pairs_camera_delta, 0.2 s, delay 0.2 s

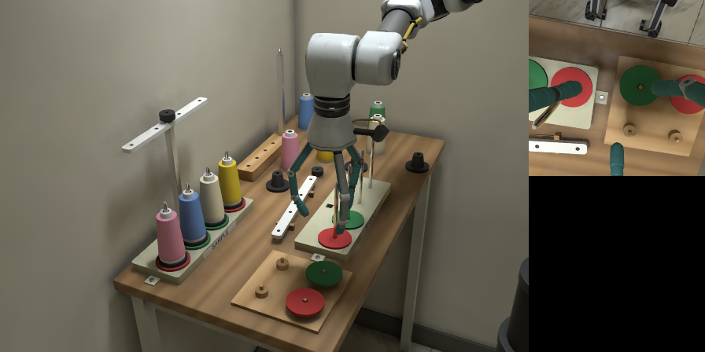R 120 69 1045, 5 87 50, -74 37 -57, 81, tips 0 -47 200, 41 24 200, -40 23 200. Base. Camera 714, -4 -87 -50

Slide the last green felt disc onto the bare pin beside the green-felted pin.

position x=-10 y=+69 z=-1 rotation rx=-0.1 ry=-0.3 rz=+0.5 grip=+1 thumb thumb_x=+0 thumb_y=+0 thumb_z=+0 index index_x=+0 index_y=+0 index_z=+0 middle middle_x=+1 middle_y=+0 middle_z=+0 | base forward=+0 left=+0 turn_left=+0.0
